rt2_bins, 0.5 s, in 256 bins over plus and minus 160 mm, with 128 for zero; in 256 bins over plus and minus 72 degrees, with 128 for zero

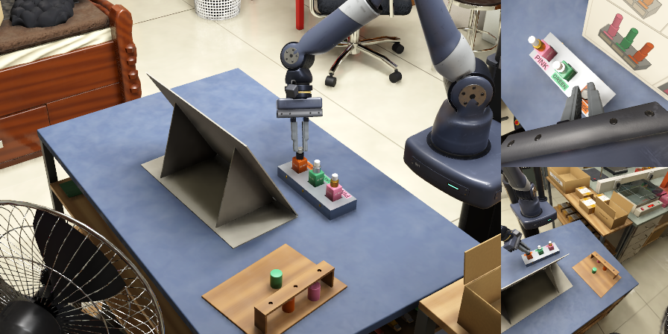R 444 -190 101, 30 43 -85, 82 -57 0, 12. Base. Camera 1508 996 1150, -50 -65 -57, -79 61 -1

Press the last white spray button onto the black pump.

0 128 129 127 128 128 128 189 128 128 128
